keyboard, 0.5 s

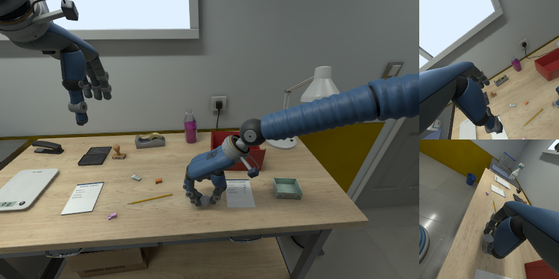R -16 575 489, 0 100 0, -99 0 14, 27, tips 27 48 198, 43 100 200, 11 101 200, -18 68 91. L -334 220 532, 0 100 2, 8 2 -100, 132, tips 27 5 198, 37 -153 200, 7 -155 199, -22 -155 194. Camera 614, 0 55 84, 100 0 0

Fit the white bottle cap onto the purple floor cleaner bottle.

R> d33 r84 w12 q10 x15 ring 0 1 0 L> d56 f53 w95 i10 q2 j1 x28 thumb 0 -15 1 index 0 10 0 middle 0 8 0 ring 0 5 0
